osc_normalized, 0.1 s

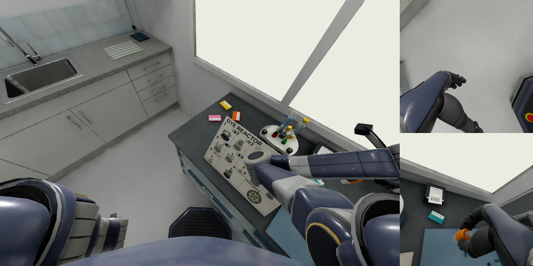R 257 -498 1127, -1 1 -100, 26 -97 -1, 18, tips 15 29 124, 24 61 125, 7 63 125, -10 42 56, -22 42 51. L 29 467 594, -38 -44 -81, -38 -72 57, 96, tips 15 12 123, 21 -106 124, 4 -106 125, -13 -107 122, -28 -104 102. Base. Camera 104 3 1570, 57 2 -82, 4 -100 0

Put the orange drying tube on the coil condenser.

[0.136, 0.029, 0.064, 0.000, 0.000, 0.000, 0.93, 0.000, 0.000, 0.000, 0.000, 0.000, 0.000, 0.000, 0.000, 0.000, 0.000, 0.000, 0.000, 0.000, 0.000, 0.000, 0.000, 0.000, 0.000, 0.000, 0.000, 0.000, -1.00, 0.000, 0.000, 0.000, 0.000, 0.000, 0.000, 0.000, 0.000, 0.000, 0.000, 0.000, 0.000, 0.000, 0.000, 0.000, 0.000, 0.000, 0.000]
